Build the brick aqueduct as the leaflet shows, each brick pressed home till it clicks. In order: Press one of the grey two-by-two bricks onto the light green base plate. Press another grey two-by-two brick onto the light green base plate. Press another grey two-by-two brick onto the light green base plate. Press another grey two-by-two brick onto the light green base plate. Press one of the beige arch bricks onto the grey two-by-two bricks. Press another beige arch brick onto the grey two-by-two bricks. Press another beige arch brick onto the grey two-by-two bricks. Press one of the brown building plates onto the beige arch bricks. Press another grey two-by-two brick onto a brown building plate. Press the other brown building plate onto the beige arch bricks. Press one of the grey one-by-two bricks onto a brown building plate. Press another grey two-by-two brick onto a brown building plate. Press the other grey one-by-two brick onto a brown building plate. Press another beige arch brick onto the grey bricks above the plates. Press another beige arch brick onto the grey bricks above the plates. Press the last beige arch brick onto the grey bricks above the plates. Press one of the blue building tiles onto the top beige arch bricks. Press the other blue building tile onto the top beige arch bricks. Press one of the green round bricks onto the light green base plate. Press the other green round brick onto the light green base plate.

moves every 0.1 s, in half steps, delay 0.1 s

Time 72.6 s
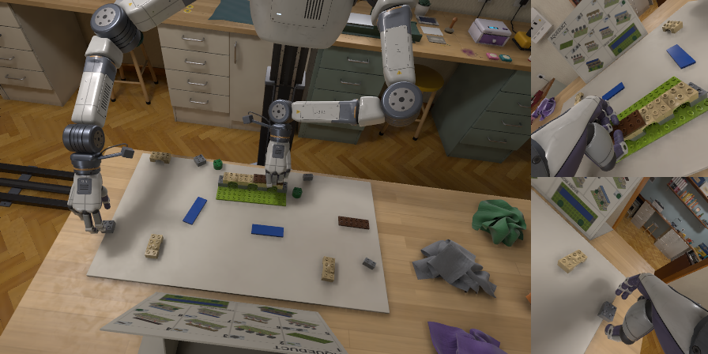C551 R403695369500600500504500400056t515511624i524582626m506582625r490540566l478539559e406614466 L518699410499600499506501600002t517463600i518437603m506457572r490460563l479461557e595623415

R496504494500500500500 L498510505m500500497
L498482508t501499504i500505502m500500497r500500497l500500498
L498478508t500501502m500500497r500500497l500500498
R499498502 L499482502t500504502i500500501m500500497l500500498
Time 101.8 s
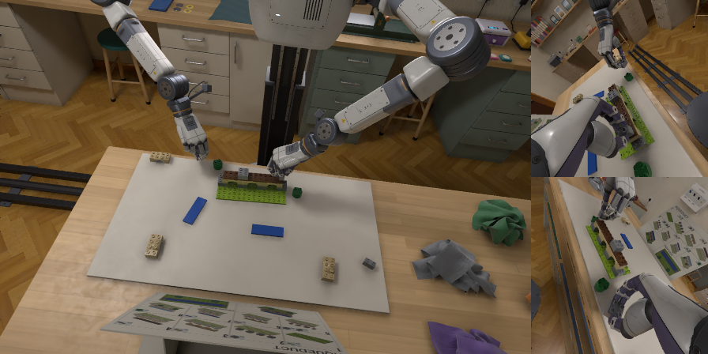C551 R460697435500600500556500417026t515526624i523567625m507566625r490542556l478541551e394603501 L527688411500600500600500496011t515467624i524441626m506440625r490457556l478458551e603577404

L500516500502492505500
L502512505
L498504504t501489497m500505498
L497504501
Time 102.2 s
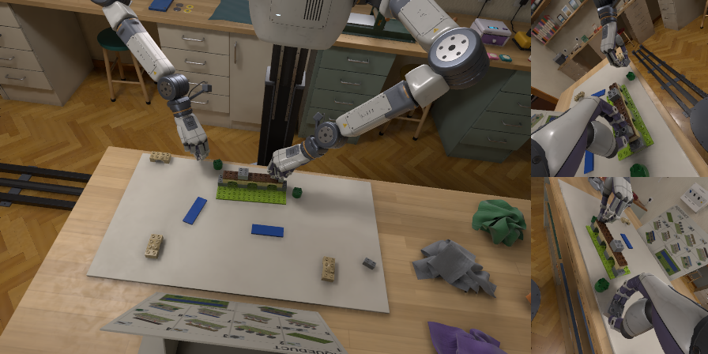C551 R460697435500600500556500417026t515526624i523567625m507566625r490542556l478541551e394603501 L527691411497600501600503500011t515467624i524441626m506440625r490457556l478458551e606582405

L497502497
L502502496
L503500497
L504502500
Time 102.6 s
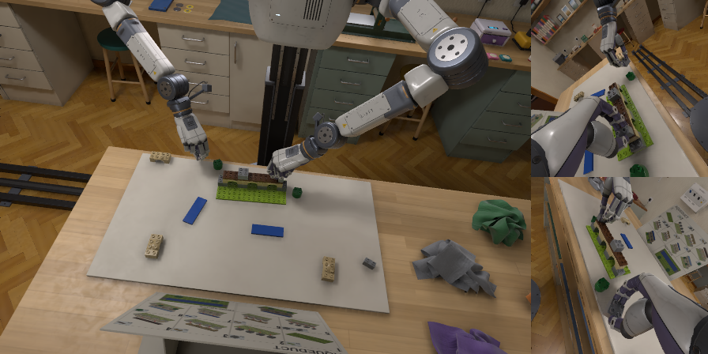C551 R460697435500600500556500417026t515526624i523567625m507566625r490542556l478541551e394603501 L527691411497600501600503500011t515467624i524442626m506441625r490457556l478458551e606582405

L502504501
L500508500i499506498
L500514500t502489497
L500518500
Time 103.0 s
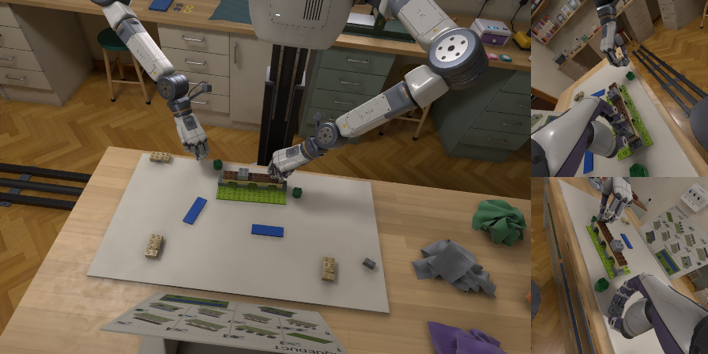C551 R460697435500600500556500417026t515526624i523567625m507566625r490542556l478541551e394603501 L527692411497600501600503500011t515467624i524442626m506441625r490457556l478458551e606583405

hold
hold
L500502500
L500498500
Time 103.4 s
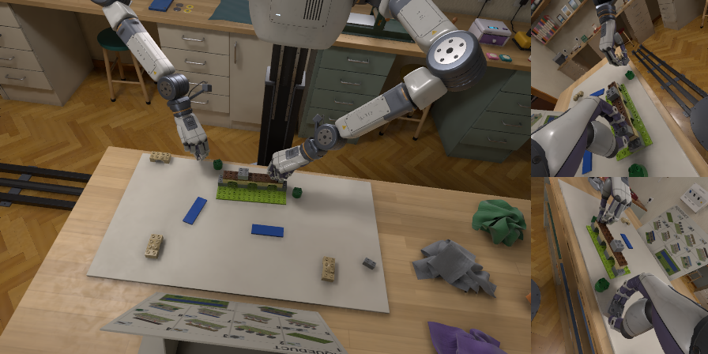C551 R460697435500600500556500417026t515526624i523567625m507566625r490542556l478541551e394603501 L527692411497600501600503500011t515467624i524442626m506441625r490457556l478458551e606584405

L500498500
hold
hold
R500482500 L500496500t501494499i499503499m500502499
R503462499 Lt500501500i500501500m500501500
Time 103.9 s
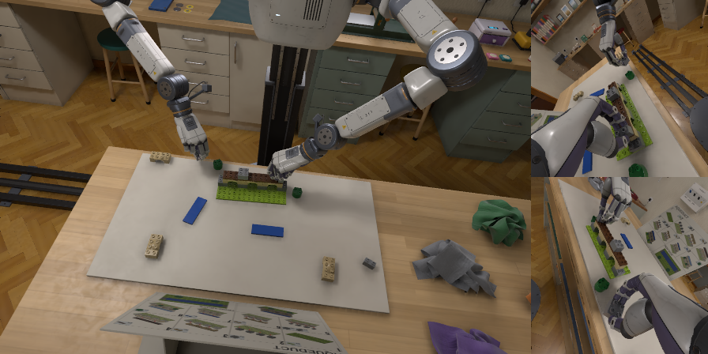C551 R460697435500600500556500417026t515526624i523567625m507566625r490542556l478541551e394603501 L527692411497600501600503500011t515467624i524442626m506441625r490457556l478458551e606583405

R519442491500506500500 L500496500t500502500i500498500m500498500
R539436483500512500500 L500494500t500504500i500496500m500496500
R569450470500522500500 L500478500t500509500i500489500m500489500r500501502l500501501
R588472461500528500500e534598465 L506462496500498500500i500489500m500491500r500500504l501502505
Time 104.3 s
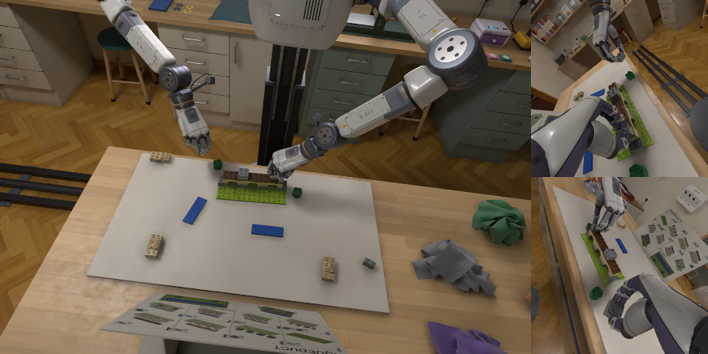C551 R465685433500600500551500414026t515526624i523567625m507566625r490542556l478541551e394604499 L527691411497600501600503500019t515471625i524439626m506437625r490457556l478458551e606581405

R597488456500532500500e555626452 L524454476500490500500t500504500i500493500r500502506l500501504
R598492455499532502500e572632447 L547458451500480500500r500501503l501502504
R602494454499534502500e594634444 L565478431500470500500r500500502l501501504
R602494454499532502500e605622443 L577502423501466498500r500500502l501501504
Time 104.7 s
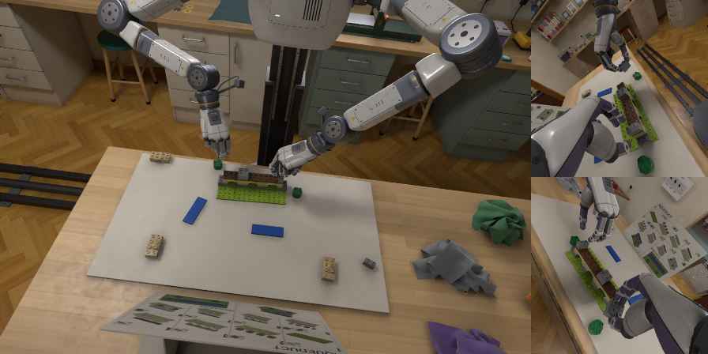C551 R482683425500600500534500406026t515526624i523567625m507566625r490542556l478541551e403623492 L531683406497600501600503507033t515477625i524430626m506430625r490459561l478460555e611574406

R601494456500532500500e618608439 L581514418501464498500
R599496457500532500500e624590440 L579516418499464497500r500500502
R592508458499530502500e621572447 L578516417498464499500r500500502
R579520466497526501500e606554460 L579516419498464499500
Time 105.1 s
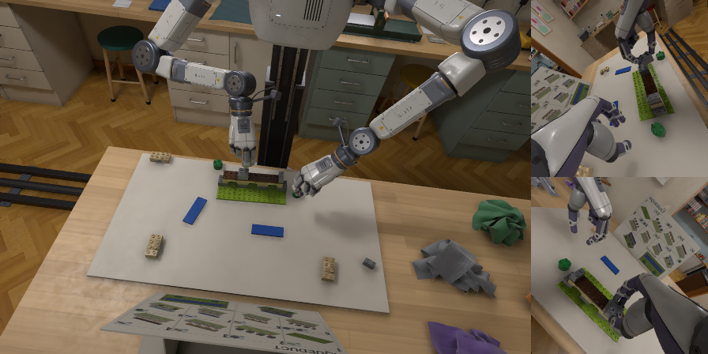C551 R505682415500600500509500400026t515526624i523567625m507566625r490542556l478541551e432648477 L549685388498600500594501534033t515477625i524430626m506430625r490459564l479461559e625575411

R551532479498516499500e567532484 L579516419500464500500r500501501
R521536492500508500500 L579514418501464498500r500501501
R501526498 L577514419499464497500
L575514418499464497500
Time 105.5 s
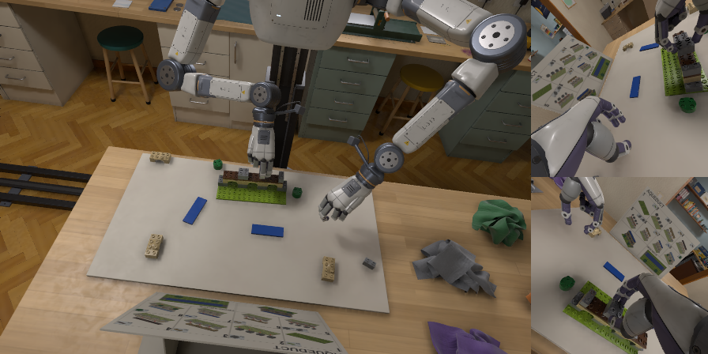C551 R514687411499600500499500400026t515526624i523567625m507566625r490542556l478541551e441653475 L563688373498600500584501554033t515477625i524430626m506430625r490459565l479461559e629577413

L577516419501464498500
L579516418501464498500
L575518422498466499500
L568520428498468499500
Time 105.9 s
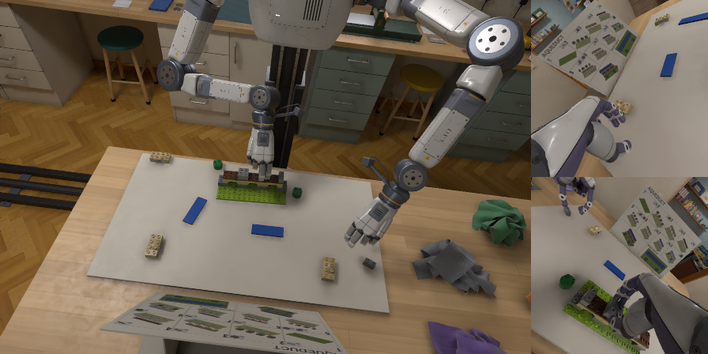C551 R513688411499600499498499400026t515526624i523567625m507566625r490542556l478541551e441653476 L579691357499600501568500573033t515477625i524430626m506430625r490460566l479461559e628579413

L547526451500478500500e488528497
L527526470501488498500e494532499
L509520489499494497500e501524503
L504508495
